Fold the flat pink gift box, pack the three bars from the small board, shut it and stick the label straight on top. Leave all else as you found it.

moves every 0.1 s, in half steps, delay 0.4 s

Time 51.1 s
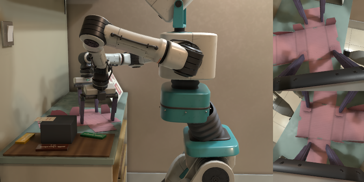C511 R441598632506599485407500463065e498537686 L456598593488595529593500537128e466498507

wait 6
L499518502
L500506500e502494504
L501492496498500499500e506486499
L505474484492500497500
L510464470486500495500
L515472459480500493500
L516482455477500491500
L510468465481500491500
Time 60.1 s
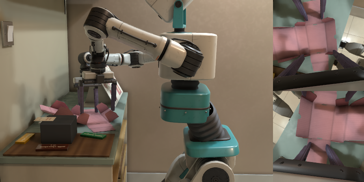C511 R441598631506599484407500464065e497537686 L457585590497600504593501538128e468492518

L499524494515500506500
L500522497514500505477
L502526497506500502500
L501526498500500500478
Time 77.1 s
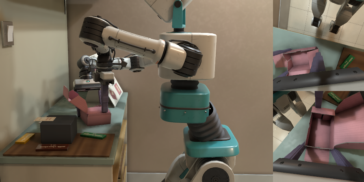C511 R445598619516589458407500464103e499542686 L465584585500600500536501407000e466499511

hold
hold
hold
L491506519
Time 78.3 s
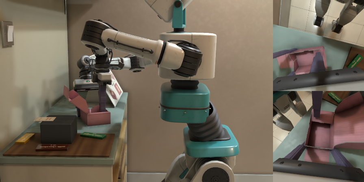C511 R445598619516589458407500463103e499542686 L462587594500600500536500407000e465501521

L505514486
L507508480
L509504477
L508502479
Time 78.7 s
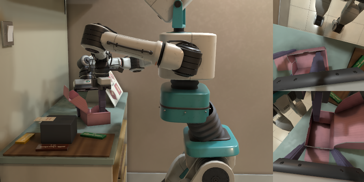C511 R445598619516589458407500464103e499542686 L462592594500600499536499407000e465504522

L506504482
L504510488498500499500
R498504503502500501510 L503516492495500496500
L502526494492500497500
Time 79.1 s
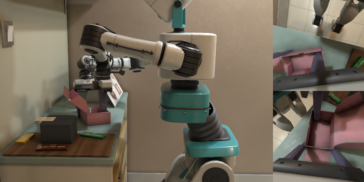C511 R446598618517589457407500464103e499543686 L463594590500600500536500407000e464505519

L502530494492500497500
L499520502
R502504504 L499510504498500499500
R502504504500500500492 L499508504
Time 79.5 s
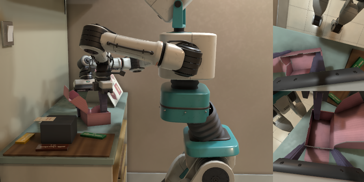C511 R446598618517589457407500464104e499543685 L464595589500600499536499407000e464505517

hold
hold
hold
hold
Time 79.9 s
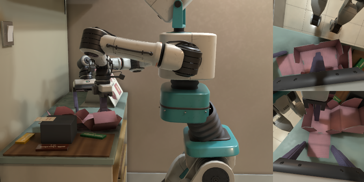C511 R445598618516589457407500464113e499543685 L464599588502600496536496407000e464507520

hold
R499504502
L499508502
hold
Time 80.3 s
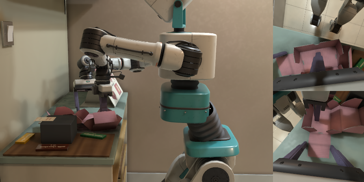C511 R446598618516589457407500464105e499543686 L464599589502600496536496407000e464507520

hold
L499512502
L499516502
L499520502
L499524502
hold
hold
L499526502
L499530502
L499532502
L499534502
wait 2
R499504502500498500495
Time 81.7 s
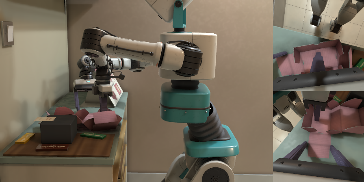C511 R446598618516589458407500464105e499543685 L464599589501600496536496407000e464508520

hold
hold
hold
hold
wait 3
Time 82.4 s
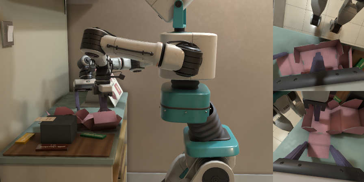C511 R446598618516589458407500464101e499543685 L464599589502600496536496407000e464508520

L499522502
L498500503e502492501
L496486509503500502500
L494480515508500503500
L495480511508500503500
L496482505506500502500
L502486494
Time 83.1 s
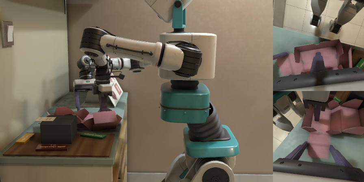C511 R446598618517589457407500463100e499543685 L464598589502600496536496407000e464507521

L507496480500500500500
L508506479496500499500
L504516488
R499504502500500500504 L501520498494500498500
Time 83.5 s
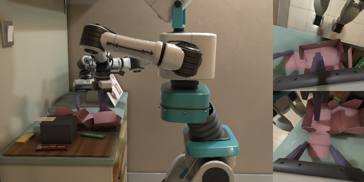C511 R446598618517589457407500464100e499543686 L463594591500600501536501407000e464505519

L499522502494500498500
L500520503495500496500
L500516503
L498510503
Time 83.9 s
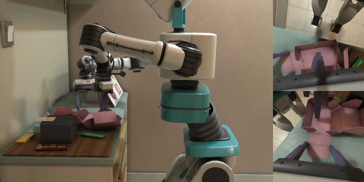C511 R446598618517589457407500464100e499543685 L464595588500600499536499407000e464504517

L498508503
hold
L499510502
hold
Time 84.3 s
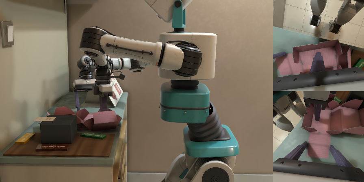C511 R446598618517589457407500464104e499543686 L464599588502600496536495407000e464507520

hold
L499512502
L499516502
L499520502
L499524502
hold
hold
L499528502
L499530502
L499532502
L499534502
hold
hold
R499504502500500500496
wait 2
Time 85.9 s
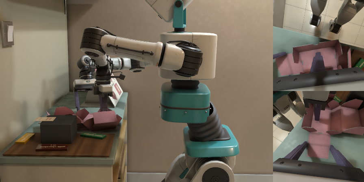C511 R446598618516589458407500464104e499543685 L464599588502600496536495407000e464507520

R497504500
L498522503
L495500506502500501500
L493486513504500501500
L493482517508500503500
L493480513509500504500
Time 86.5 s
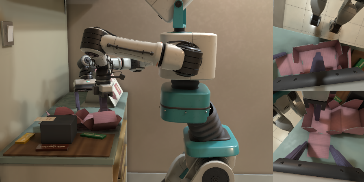C511 R446598618516589458407500464101e499543685 L464599588502600496536495407000e464507520

L498480506
L501486496
L505498486
L505508486498500499500
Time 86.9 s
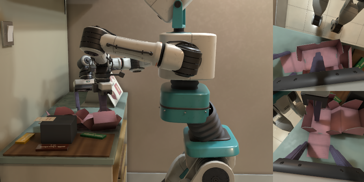C511 R446598618517589458407500464100e499543686 L463596591500600499536499407000e464506520

L503514492496500499500
R499504502500500500503 L501520498494500498500
L499522502492500497500
L499520502
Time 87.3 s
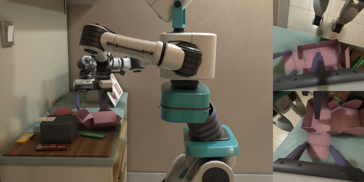C511 R446598618517589458407500464100e499543686 L464594589500600501536501407000e464505517

L499514502498500499500
L499510502
L498508503
L498510503
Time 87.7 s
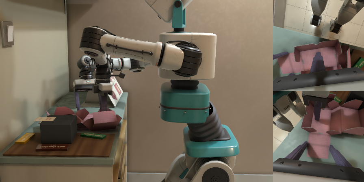C511 R446598618517589457407500464100e499543686 L464598589501600496536496407000e464507520

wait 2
L499512502e501498506
L499516502
L499520502
L499524502
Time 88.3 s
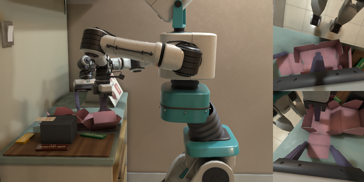C511 R446598618517589458407500464103e499543686 L464599589502600496536495407000e464508521

hold
hold
L499528502
L499530502
L499532502
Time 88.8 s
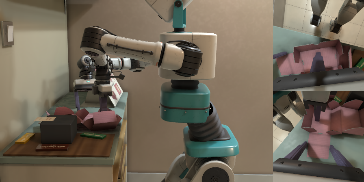C511 R446598618516589458407500464103e499543686 L464599589501600496536495407000e464507521

L499534502
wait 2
R497480500508500503500 L499526502504498501500
R496456502515500506480 L500520500508496503500
R497444498519498509500 L500516500514496505500
R501448491517498507500 L500514500521498508500
R505456476518498506500 L500514500525498510500
R509466464518500506500 L500512500525498510500
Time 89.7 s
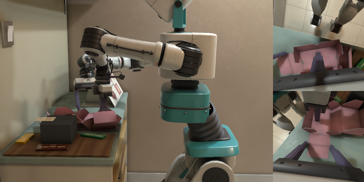C511 R446595618515591461407500464103e498542685 L464599589501600497537497407000e464507521

R511474458517500507500 L500512500524500508500
R512480457517498507500 L500512500523500506500
R514496453512498504500 L500512500514500505500
R517512456e483498475
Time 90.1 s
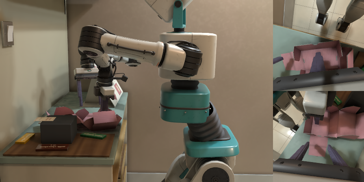C511 R447584615510596475407500463082e494535683 L464599589494599513537514408000e464506512

R510514475e494502491
R501506491e500500500
hold
hold
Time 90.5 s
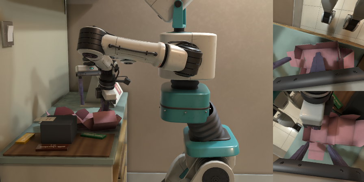C511 R450581605506599485408500462082e488531676 L464598589489596526536528411000e465507502

hold
R497512500
R496524502
R498526503
R500522503500500500494
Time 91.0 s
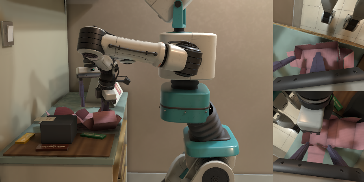C511 R451582603506599485408500462082e487531675 L464598589489596526536528411000e465507502

R502524501498500496500
R503524502493500493480
R505524504490500490500
R503524502489500492481
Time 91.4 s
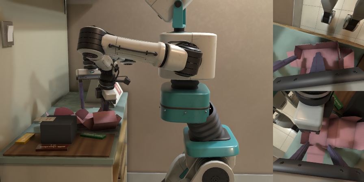C511 R450585603505599484408499462082e488532675 L464598589489596526536528411000e465507502

R503528502493500493500
R503526502499500494478
R503532502501500496500
R502530501501500498489
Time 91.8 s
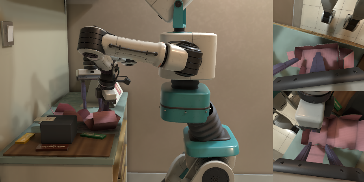C511 R450585603506598480407498462061e489533677 L464598589489596526536528411000e465507502

hold
hold
R500518503
hold
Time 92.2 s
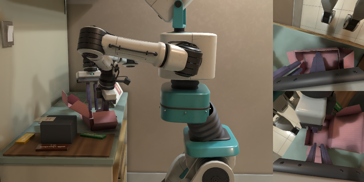C511 R451587603509596475407499462019e490535678 L464598589489596526536528411000e465507502

hold
L500502500
L504490495
L508478471503500500500
L509464450506500499500
L505448449508500499500
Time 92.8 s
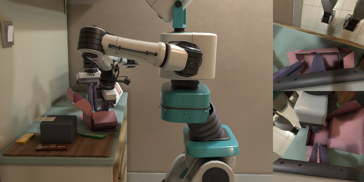C511 R451589603509597476408499462008e491536678 L464598589489596526536528411000e465507502

L501436461511500495500e532474425
L496432465510500493500
L495436459511500491500
L500450448513500489500
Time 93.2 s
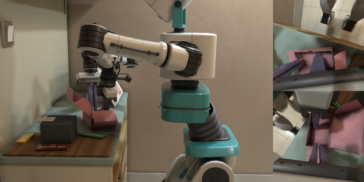C511 R451589603509597476408499462008e491536678 L465594583489596527536529412000e467504494

L506468440513500489500
L513494438516498492500
L519520440519498494500
L518542451526496502500
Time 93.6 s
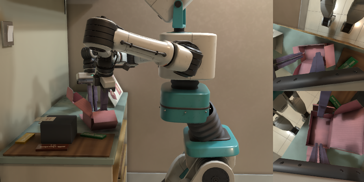C511 R451589603509597476407499462008e491536678 L465579574493593536538536415000e475501477

L512552469529494508500
L501546496520496507500
L491536519e487506508
L486518529498500503500e462492529
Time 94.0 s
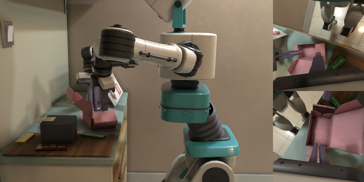C511 R451589603509597476407499462008e491536678 L468577561498588547541544420000e488508457

L486500529494500508500
L487494528486502509500
L486498529477502508500
L488500523472502504500
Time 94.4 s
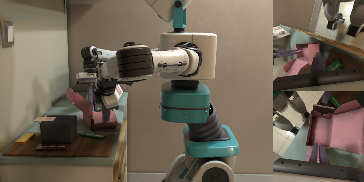C511 R451589603509597476407499462008e491536678 L469586559493580560541557429000e497517449

L491504513472500502500
L493504510473500500500
L493504510474500498500
L491504513470500493500
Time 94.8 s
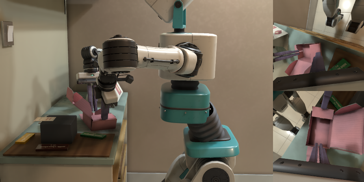C511 R451589603509597476407499462008e491536678 L467585565488585551536552423000e486512458

L491504513467500488500
L489504512465500487500e465470596
L491504509468500486500
L494502508480500493500
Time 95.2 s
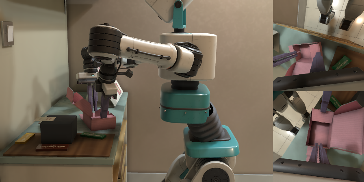C511 R451589603509597476407499462008e490536678 L466585568487593533536536414000e476505472

hold
L496502502500500500500
hold
hold
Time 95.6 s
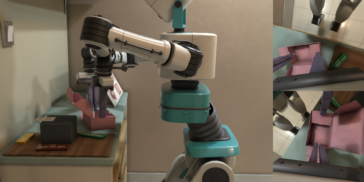C511 R451589603509597476407499462008e491536678 L464585570497600509537510408000e469499491

L495504506
L495506511
L493510513
L492514514
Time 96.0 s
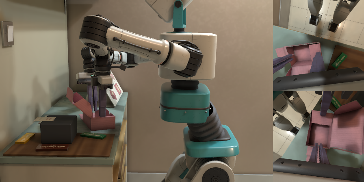C511 R451589603509597476407499462008e491536678 L464585571498600506537506407000e468499494

L491516519
L492516514
L495512511
L493512510
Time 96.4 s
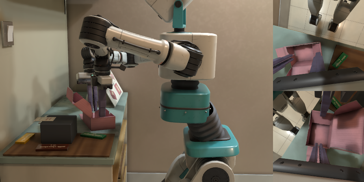C511 R451589603509597476407499462008e491536678 L464586571498600505537506407000e468499495

L495508506
hold
hold
L499510502498500499500
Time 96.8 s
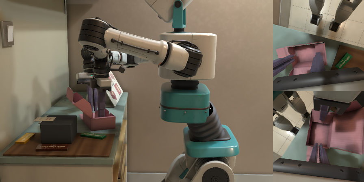C511 R451589603509597476407499462008e491536678 L463588574497600506537507407000e467501498

L499516502497500498500
L501520496494500498500
L503518490494500498500
L506512482494500498500
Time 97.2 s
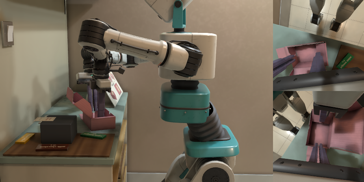C511 R451589603509597476407499462008e491536678 L462589575497600506537507408000e466501499

L506506477495500496500
L506504477497500498500
L506504482
L505510486497500498500
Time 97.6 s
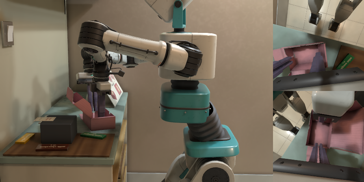C511 R451589603509597476407499462008e491536678 L463592575498600503537504407000e466503501

L502518494494500498500
L502526494491500496500
L502528494491500496500
L502524494
